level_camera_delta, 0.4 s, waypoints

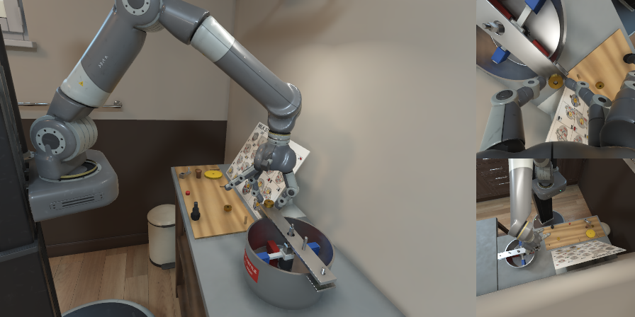R 125 367 654, 0 100 0, -88 0 47, 35, tips 0 -30 176, 30 125 157, 0 28 178, -30 124 157. Camera 525, 3 36 93, 100 -9 0

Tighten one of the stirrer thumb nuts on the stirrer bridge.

R500500501500506500493t500504500i500500500m500495500r500499501
